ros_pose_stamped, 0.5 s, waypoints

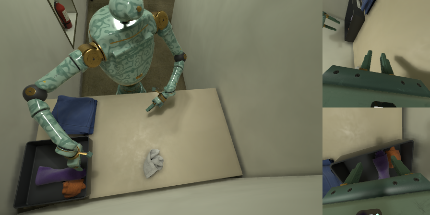R 390 -606 192, 16 -12 -98, 81 -55 20, 80. L 356 -84 111, -8 -85 -52, -15 52 -84, 25. Base. Camera 704 -407 1186, -25 34 -90, 66 75 10
right_pose: {position: {x: 0.3902, y: -0.6065, z: 0.1916}, orientation: {x: 0.879, y: 0.465, z: 0.044, w: 0.091}}
right_gripper: {position: 0.0801}
left_pose: {position: {x: 0.3557, y: -0.0845, z: 0.1114}, orientation: {x: 0.045, y: -0.870, z: 0.486, w: 0.072}}
left_gripper: {position: 0.0247}
base: {forward: 0.0000, left: 0.0000, turn_left: 0.000}

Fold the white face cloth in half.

right_pose: {position: {x: 0.3900, y: -0.6063, z: 0.1919}, orientation: {x: 0.879, y: 0.465, z: 0.044, w: 0.091}}
left_pose: {position: {x: 0.3554, y: -0.0843, z: 0.1115}, orientation: {x: 0.045, y: -0.870, z: 0.486, w: 0.072}}
base: {forward: 0.0628, left: 0.0905, turn_left: -0.001}
